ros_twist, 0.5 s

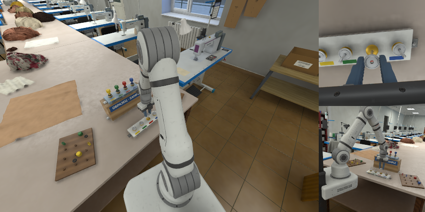R 502 -58 92, 0 0 -100, 30 -95 0, 27. Base. Camera -6 113 730, 61 -32 -73, -46 -89 0

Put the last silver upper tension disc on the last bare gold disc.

twist: {linear: {x: 0.000, y: 0.000, z: -0.012}, angular: {x: 0.00, y: 0.00, z: 0.00}}
gripper: {position: 0.016}
cmd_vel: {linear: {x: 0.000, y: 0.000}, angular: {z: 0.000}}
